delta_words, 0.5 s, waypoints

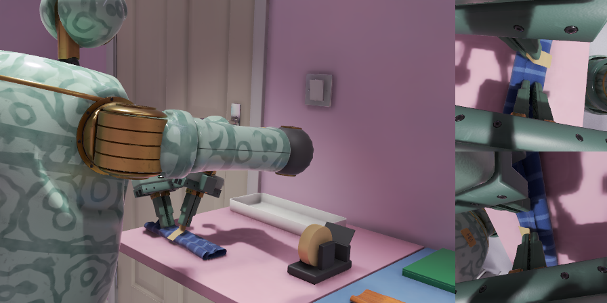R -86 366 1131, -30 92 -24, 72 38 57, 2. L -131 383 1166, 29 89 -35, -77 1 -63, 7. Base. Camera 414, 1 18 98, 100 -3 0

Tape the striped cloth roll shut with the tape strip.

R right 2 down 16 away 1 tipaway 11 tipright 13 close 2 L down 2 tipaway 0 open 1 B500500500
